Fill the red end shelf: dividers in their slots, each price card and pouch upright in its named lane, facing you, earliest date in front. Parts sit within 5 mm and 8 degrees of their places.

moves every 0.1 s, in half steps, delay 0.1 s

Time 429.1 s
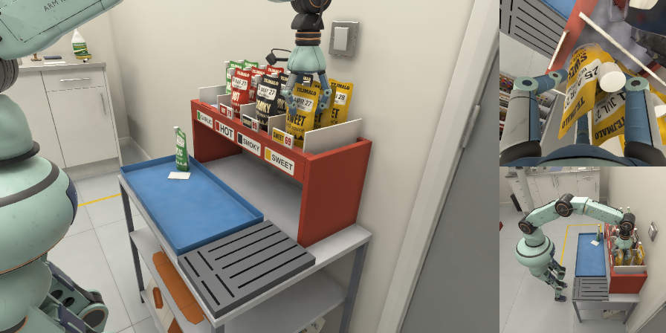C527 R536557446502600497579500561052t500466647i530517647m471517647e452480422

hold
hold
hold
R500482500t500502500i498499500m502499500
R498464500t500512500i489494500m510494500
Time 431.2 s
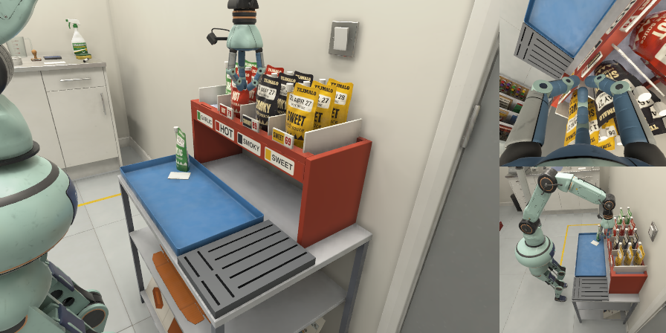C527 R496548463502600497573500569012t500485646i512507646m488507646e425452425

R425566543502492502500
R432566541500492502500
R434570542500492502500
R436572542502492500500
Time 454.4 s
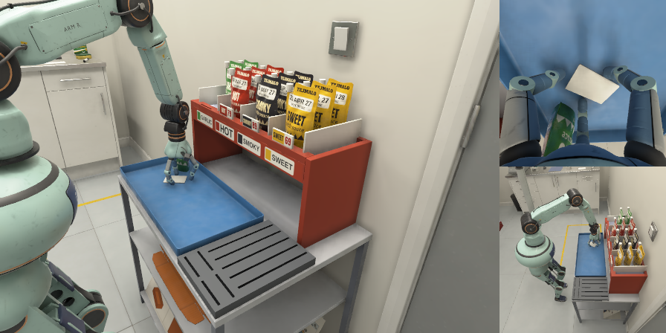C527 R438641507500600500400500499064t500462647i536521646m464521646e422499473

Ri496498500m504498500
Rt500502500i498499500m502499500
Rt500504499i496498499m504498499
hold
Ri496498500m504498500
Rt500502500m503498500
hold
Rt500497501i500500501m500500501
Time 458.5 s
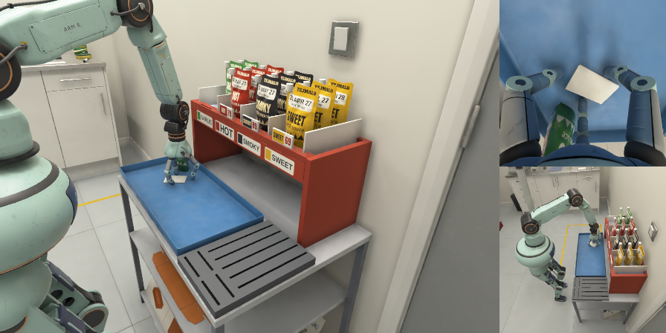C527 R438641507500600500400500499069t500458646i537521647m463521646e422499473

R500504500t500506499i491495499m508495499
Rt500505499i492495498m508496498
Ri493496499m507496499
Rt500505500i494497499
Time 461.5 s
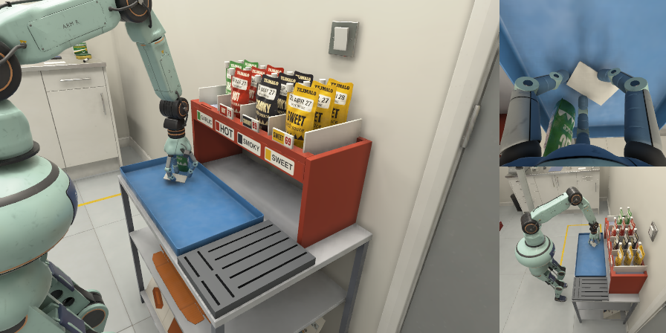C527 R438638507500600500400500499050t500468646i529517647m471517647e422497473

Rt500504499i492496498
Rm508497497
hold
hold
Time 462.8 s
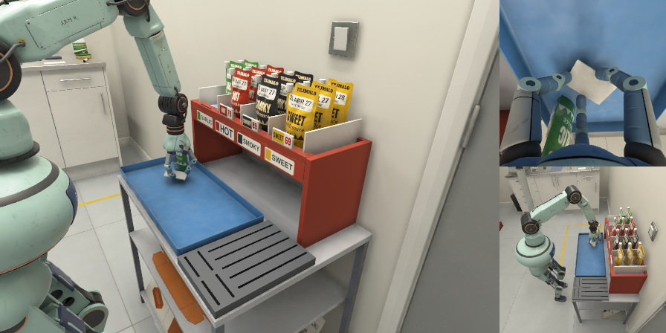C527 R438634505500600500400500499045t500472645i529513647m471513646e421493471

R497482488
R497486490
R499492494
hold
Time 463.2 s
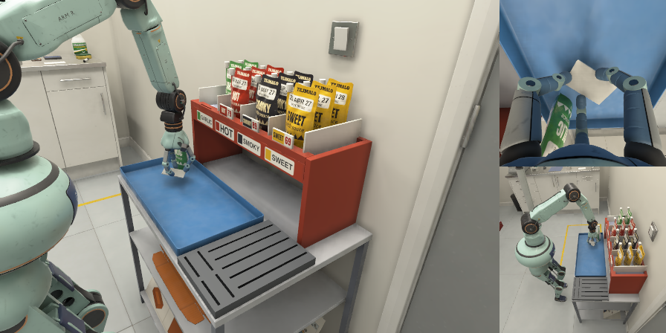C527 R437630503500600500400500499045t500472645i529513647m471513646e421489469

hold
hold
hold
R503498488
R509496475500502500500
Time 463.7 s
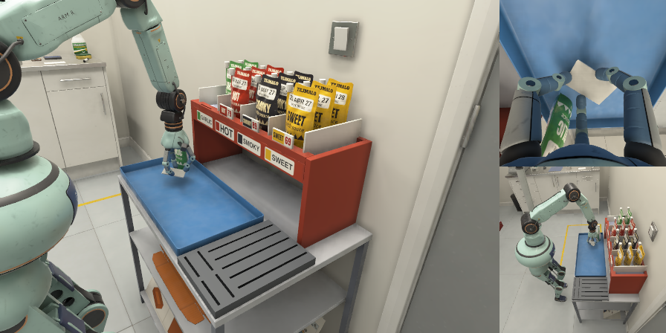C527 R438630503500600500400500499045t500472645i529513647m471513646e421489469

R514494457500506500500
R520492444500510500500
R523490434500512500500
R526490422500514500500
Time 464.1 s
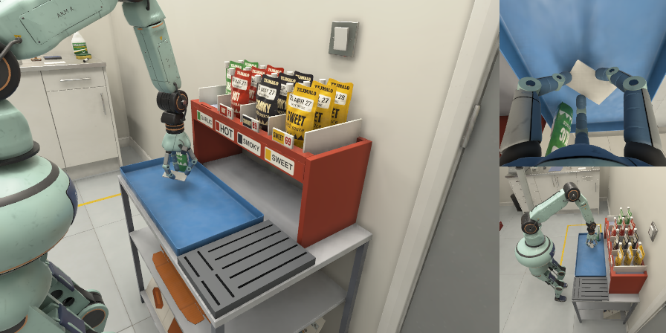C527 R441628492500600500400500504045t500472645i529513647m471513646e424485465

R528490420500514500500
R528490418500516500500
R526490420500518500500
R526490418498520500500
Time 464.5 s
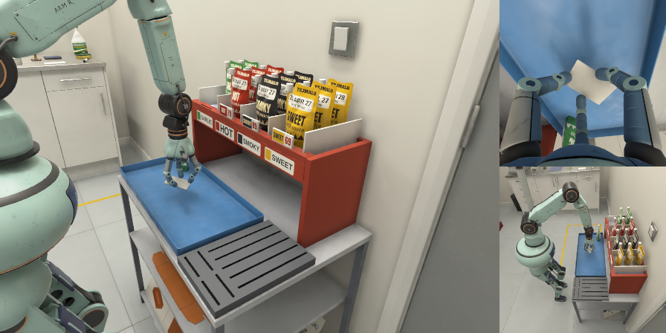C527 R447626475500600501401500516045t500472645i529513647m471513646e431480456

R528488420498520500500
R528488420498520500500
R528490418498522500500
R528490420498522500500
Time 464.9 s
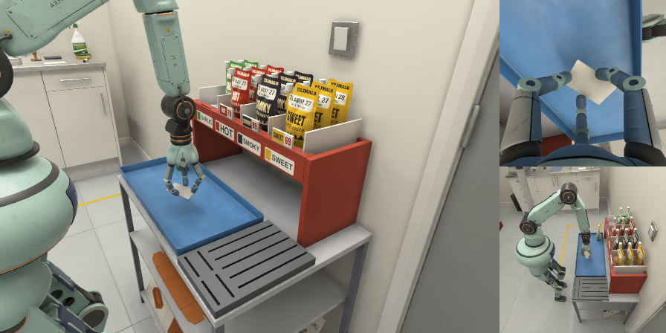C527 R454624457500600500405500531045t500472645i529513647m471513646e437476446

R526490418498522500500
R526490418498522498500
R528492418498524498500
R526492418498522500500
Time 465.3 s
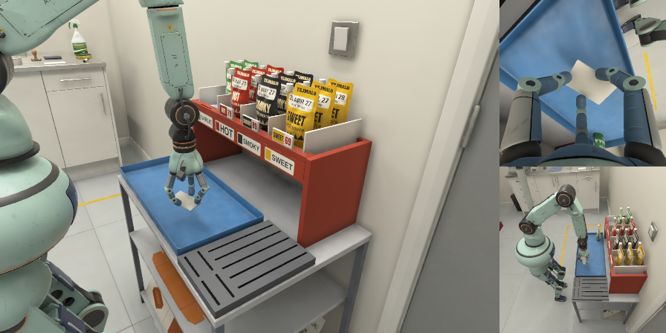C527 R460622439501600499412501548045t500472645i529513647m471513646e443474434

R526492418498522500500
R526494418498522500500
R526496418498522500500
R526496418498520500500
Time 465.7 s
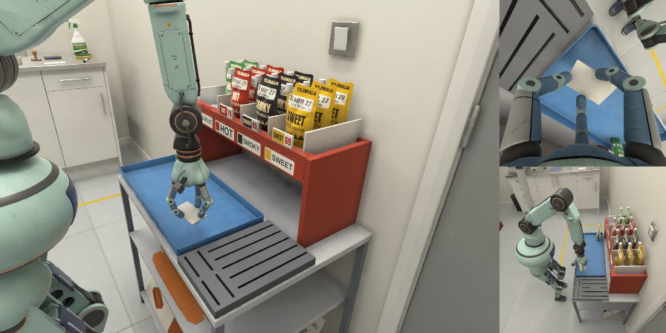C527 R466620421501600498421502562045t500472645i529513647m471513646e447472421

R526496416498520500500
R524498416500520500500
R522502416500518500500
R522504416500518500500
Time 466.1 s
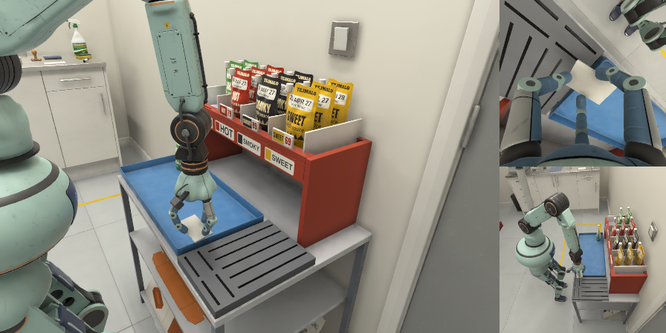C527 R472619403500600498432501573045t500472645i529513647m471513646e450472408

R522508418500514500500
R518514421500512500500
R512520437498510500500
R507526452498508500500
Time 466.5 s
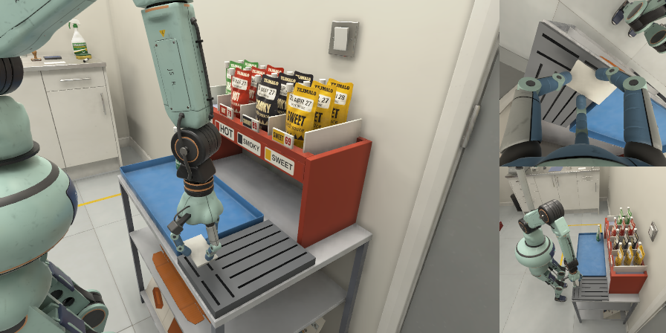C527 R476622385500600499440501580045t500472645i529513647m471513646e453475394

R499532472498506500500
R493534487496502500500
R493530493
R494522497498500500500
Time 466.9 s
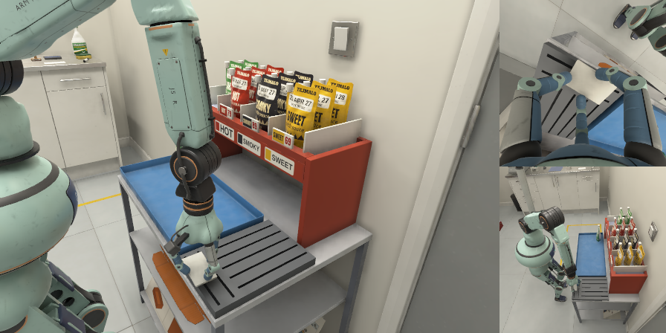C527 R476629379499600497443502582045t500472645i529513647m471513646e456481389

R496512498
hold
R500500500
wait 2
R498508498498500500500
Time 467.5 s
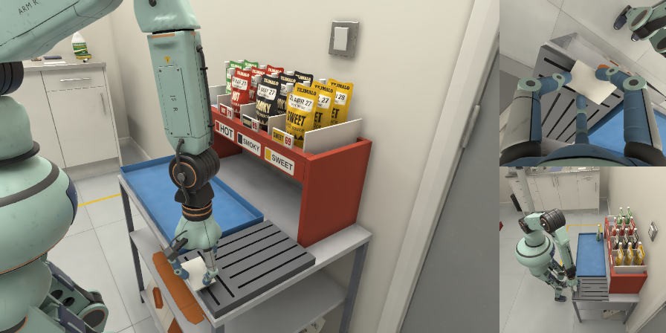C527 R475631379500600496443503582045t500472645i529513647m471513646e458483389

R498516498496498500500
R498516500
R500514500
R500512500
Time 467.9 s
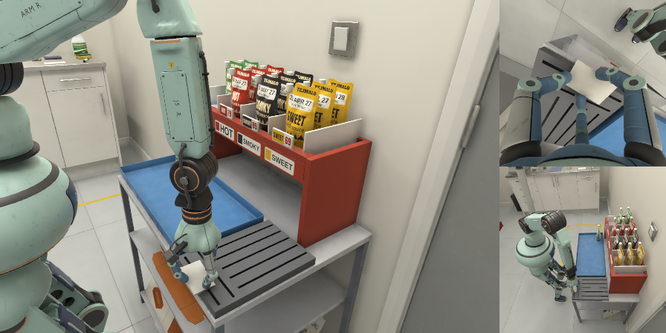C527 R475634379500600495442504581045t500472645i529513647m471513646e459486389

R500512500
hold
hold
hold
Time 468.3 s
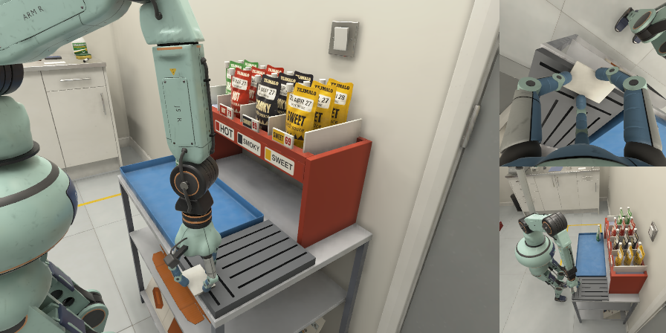C527 R475636379500600495442504581045t500472645i529513647m471513646e460487389

Rt500499500i493499498m507500499
Rt500495501i497502499m502502500
Rt500491501i502505499m497505500
Rt500491501i503505500m496506500
Ri504505500m495506500
hold
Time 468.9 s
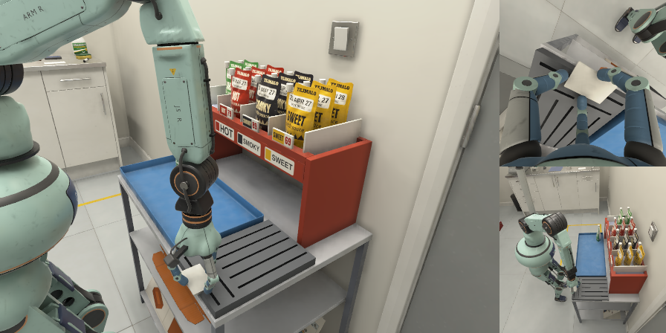C527 R475636379500600495442504581053t500465646i530517646m470516646e460488389

Ri501501500
hold
R500492500m499500501
R500478500498500500500
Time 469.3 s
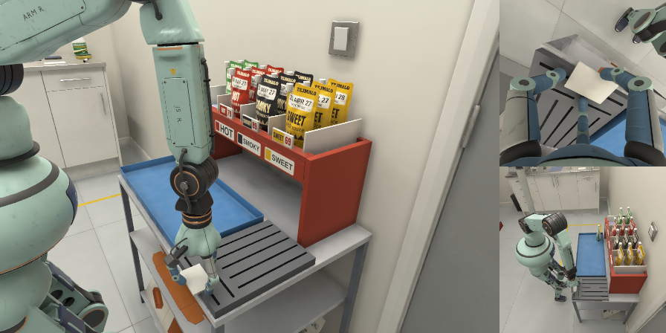C527 R475636379500600495442504581060t500463646i533519646m467520646e460488389

R498466500m500499500
R498460500500500500500m501499500
R500460500
R502462500502500500500
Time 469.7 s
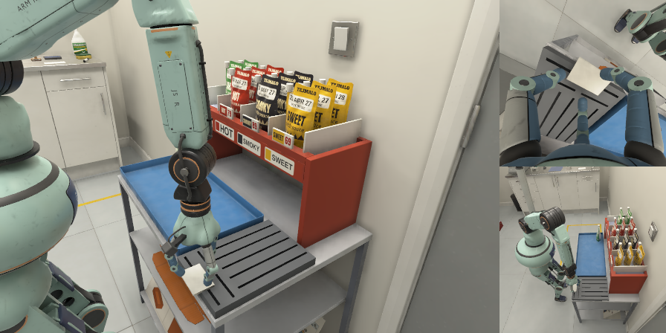C527 R475628379500600494442505581060t500463646i533519646m467519647e457481390

R500474500
hold
R500498500
hold
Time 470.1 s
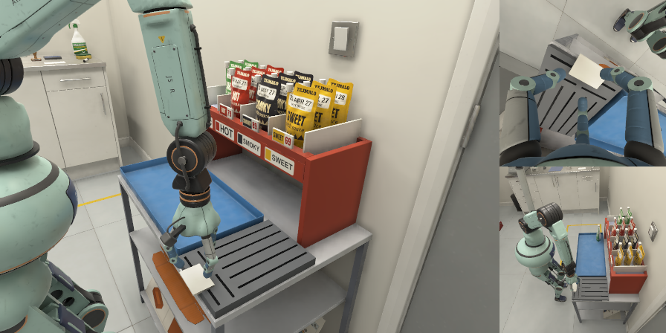C527 R475623379500600495442504581060t500463646i533519646m467519647e454476390

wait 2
R496488498t500511500i490494500m511494500
R493474493
R489464493t500512500i490494500m511494500
R489460493t500502500i498498499m503498499
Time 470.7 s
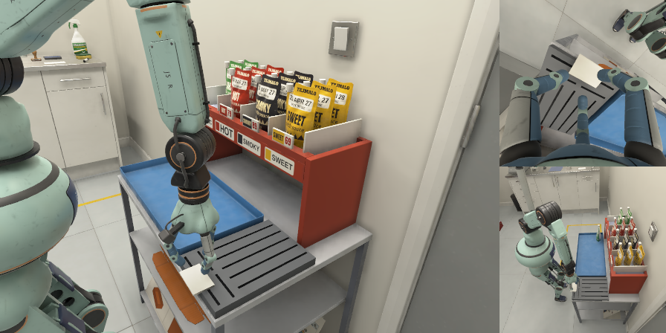C527 R474621378500600495442504581045t500470646i527516647m474515647e452474390

R491462493t500505499i494496498m507496498
R492470495t500501500i499499500m502499500
R494486497t500504499i495497499m505497499
Rt500502501i499499501m500500501
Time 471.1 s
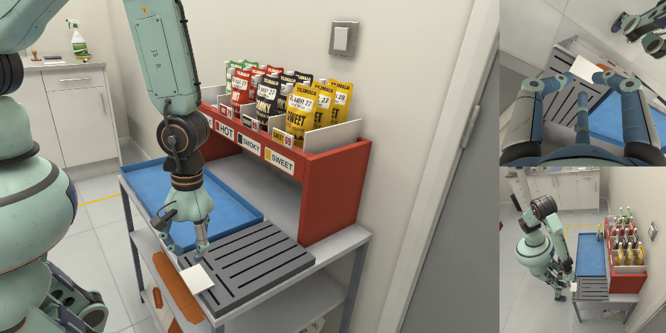C527 R472613377500600495442504581031t500476646i521512645m480511646e447467389

Rt500502499i498499499m503498499
Rt500500501i500500501m499501501
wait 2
R504504498500504498500
R506510497499508494500
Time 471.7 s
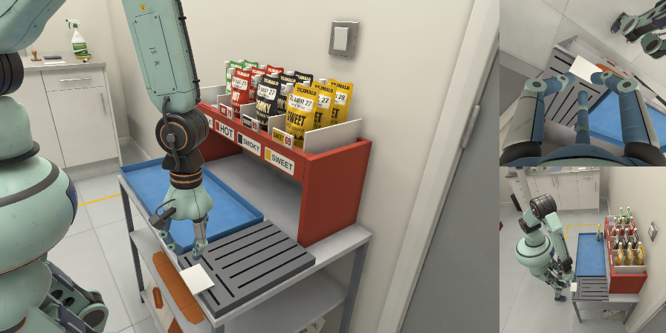C527 R472612377500600495442504582029t500477647i520511646m481511647e447467389

R509514493497512492500
R509518491497516488500
R511522489496520483500
R513524487496522481500
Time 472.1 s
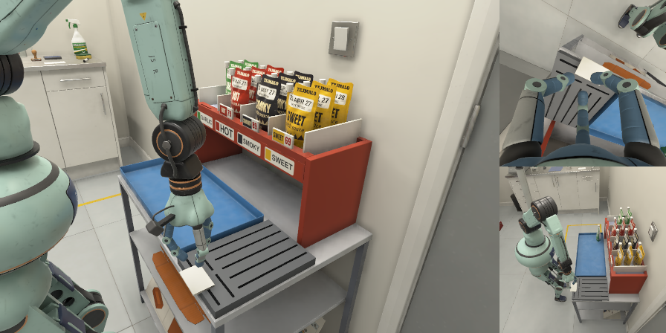C527 R474616375507599493452510587029t500477647i520511647m481511647e448469389

R516524485496524480500
R514526481496528476500
R514526477495532471500
R513522475495536467500
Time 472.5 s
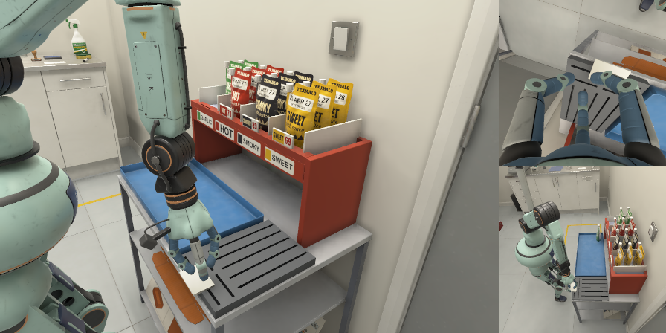C527 R478621371522597487473519594029t500477647i520511647m481511647e452474387

R511518473495538465500
R509514471498536464500
R505508466498538460500
R502502464498538458500
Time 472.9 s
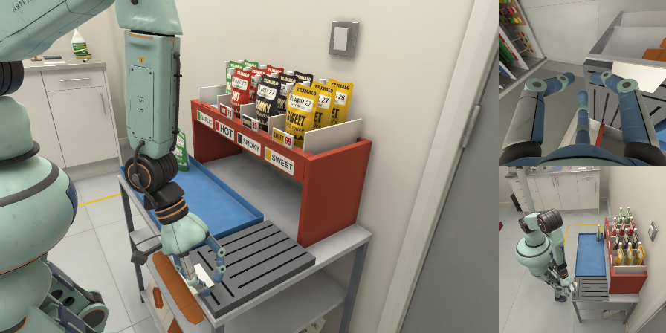C527 R481625364542588476507524597029t500477647i520511647m481511647e456482385

R498494464497536453500
R491484465499536450500
R487474467499534448500
R483466468501530446500
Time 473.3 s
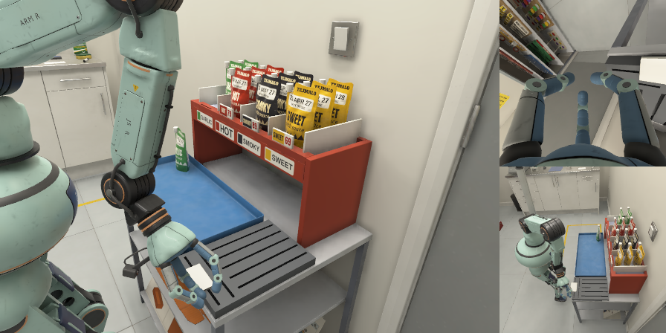C527 R480622356561569461540515590029t500477647i520511647m481511647e461492383

R480462474506524442500
R484466482518518437500
R492486495540508438500
R505512507560496446500
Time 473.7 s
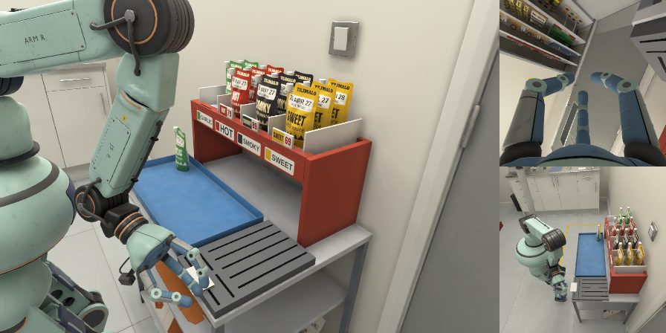C527 R477614351578543456555483581029t500477647i520511647m481512647e464505377

R513530513564486460500
R512534517561480472500
R506530519556476479500
R500522518552474485500
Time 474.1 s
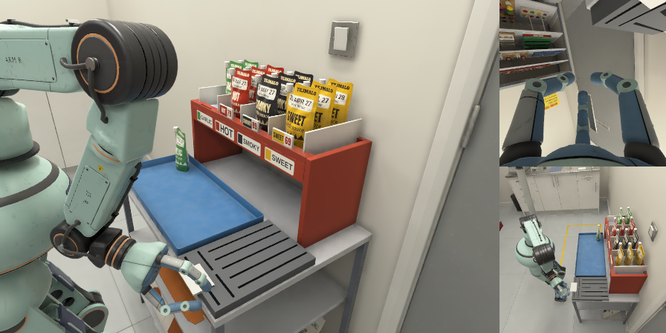C527 R480619355592535482538434565029t500477647i520511647m481512647e460518358

R492514517548472487500
R482508518546472486500
R476504518541472488500
R470500517537472490500
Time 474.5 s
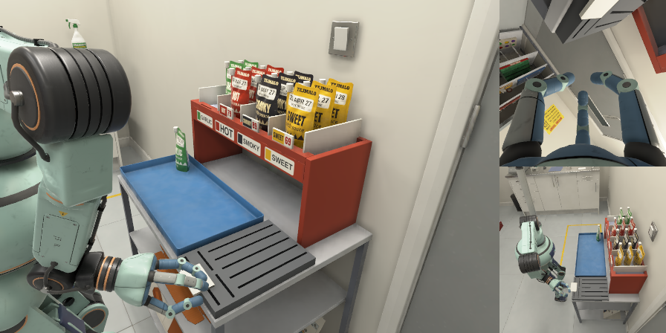C527 R477621360596526510519411542029t500477647i520511647m481512647e449524340

R464496517533472491500
R460494514529474493500
R456496514527474495500
R456494514523476494500
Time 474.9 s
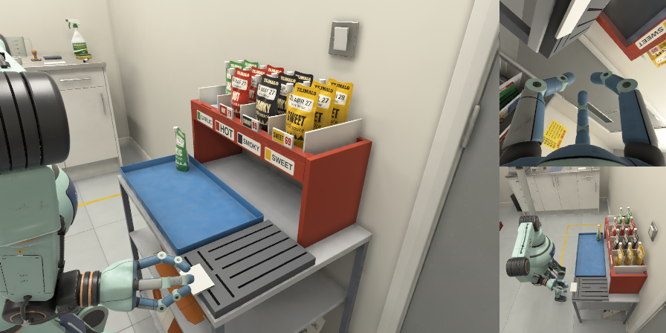C527 R469620364593514533507402521029t500477647i520511647m481512647e437529327

R459494512521478494500
R461496510517480496500
R463496508514484497500
R467496507510486497500
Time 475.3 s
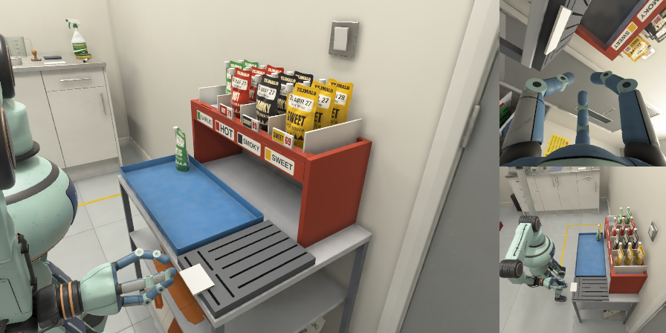C527 R460619367587505548502400507029t500477647i520511647m481512647e427533319

R473498505508488497500
R480500504506490499500
R486500503504494500500
hold
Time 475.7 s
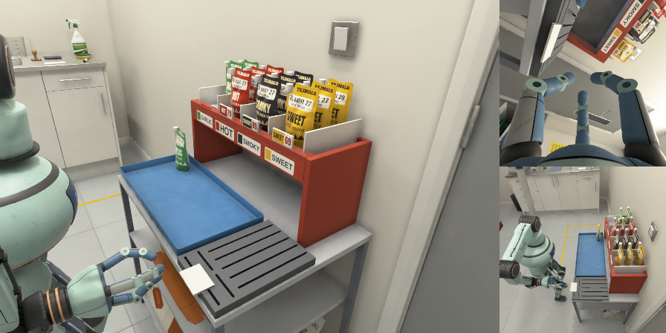C527 R454618368583500555500400501029t500477647i520511647m481512647e422534316

hold
R500500500
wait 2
R506512505
R513526509
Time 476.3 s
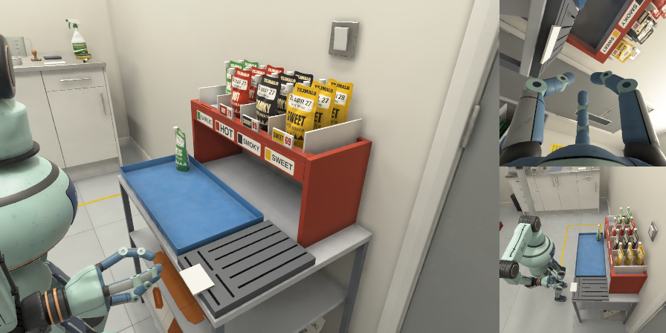C527 R454618368583500556500400500029t500477647i520511647m481512647e421535315

R515536510
R515540510
R517540512500500498500
R517538512
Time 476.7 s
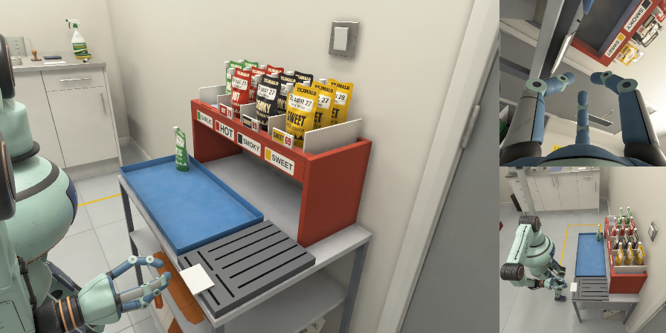C527 R457626371583500556500400500029t500477647i520511647m481512647e425542319

R517538512
R517538512500500502500
R515534510
R511530507
